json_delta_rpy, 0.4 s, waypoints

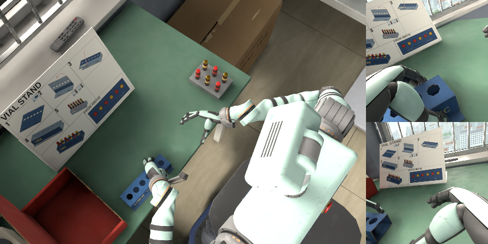R 395 -73 70, 11 83 -54, 99 -12 2, 81, tips 13 -11 103, 17 89 104, 3 90 105. L 414 86 23, 6 -43 -90, -100 2 -8, 51, tips 14 -7 105, 18 -71 105, 3 -71 105. Base. Camera 121 333 1367, 23 -30 -93, -77 -63 1

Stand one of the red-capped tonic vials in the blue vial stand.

{"right": {"position": {"x": -0.3, "y": 0.0, "z": -0.5}, "rotation": {"roll": 0.0, "pitch": 0.1, "yaw": 0.0}, "thumb": {"thumb_x": -0.2, "thumb_y": 0.3, "thumb_z": 0.1}, "index": {"index_x": 0.1, "index_y": 0.1, "index_z": 0.0}, "middle": {"middle_x": 0.1, "middle_y": 0.1, "middle_z": -0.1}}, "left": {"position": {"x": -1.6, "y": -0.4, "z": 10.7}, "grip": 0.67, "thumb": {"thumb_x": -0.1, "thumb_y": 1.8, "thumb_z": 0.0}, "index": {"index_x": 0.0, "index_y": -1.7, "index_z": 0.0}, "middle": {"middle_x": 0.0, "middle_y": -1.7, "middle_z": 0.1}}, "base": {"forward": 0.0, "left": 0.1, "turn_left": 0.0}}
